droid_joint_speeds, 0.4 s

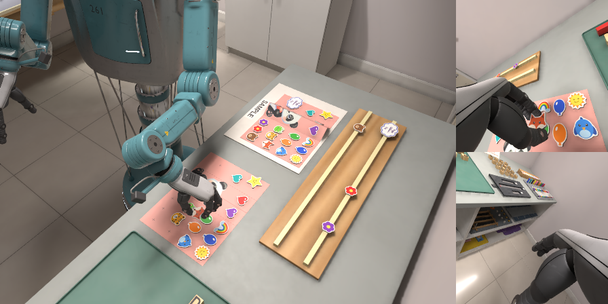R joints 27 10 -29 122 1 -104 31, 457 -121 171, 0 0 -100, 100 0 0, 96, tips 15 -12 123, 21 106 124, 4 106 125. L joints 35 10 -5 75 -27 -112 95, 491 390 63, 0 0 -100, 25 -97 0, 23, tips 15 -23 125, 21 -57 126, 4 -65 125. Torso joints 360. Base. Camera 915 604 781, -65 -22 -73, -32 95 0

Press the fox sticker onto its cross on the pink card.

[0.00, 0.00, 0.00, 0.00, 0.00, 0.00, 0.00, 0.00, 0.000, 0.000, 0.000, 0.000, 0.000, 0.000, 0.000, 0.000, 0.000, 0.33, -0.32, -0.10, -0.90, -0.10, 0.38, 0.42, 0.91, 0.002, -0.003, 0.000, 0.000, 0.000, 0.000, 0.000, 0.000, 0.000, 0.000, 0.000, 0.000, 0.000]
